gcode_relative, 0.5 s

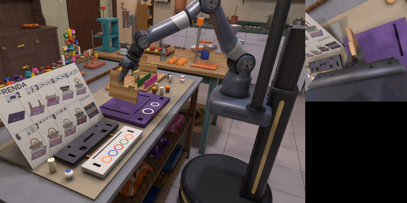R 581 339 194, 46 12 -88, 3 -99 -12, 10. Base. Camera -22 1249 595, 38 -82 -44, -90 -44 4

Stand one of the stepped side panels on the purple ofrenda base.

G91 G1 X18.3 Y41.8 Z-26.7 A0.7 B-0.1 C-0.2 S0.0
